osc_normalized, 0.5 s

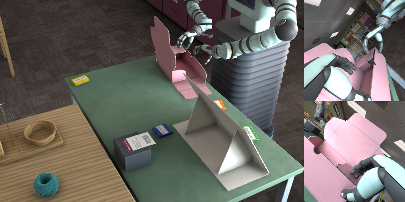R 385 -99 874, 58 18 -79, 80 7 60, 36, tips 13 15 104, 18 63 105, 4 63 105. L 401 102 916, 14 -45 -88, -29 83 -47, 59, tips 12 -3 105, 18 -75 106, 3 -75 106. Base. Camera 1421 1503 1901, -37 -71 -59, -88 47 0

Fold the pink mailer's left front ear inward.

[0.000, 0.000, 0.000, 0.000, 0.000, 0.000, 0.48, 0.000, 0.000, 0.000, 0.000, 0.000, 0.000, 0.000, 0.000, 0.000, 0.023, 0.146, -0.126, 0.518, 0.216, 0.248, -0.78, 0.000, 0.000, 0.000, 0.000, 0.000, 0.000, 0.000, 0.000, 0.000, 0.000, 0.000, 0.000]
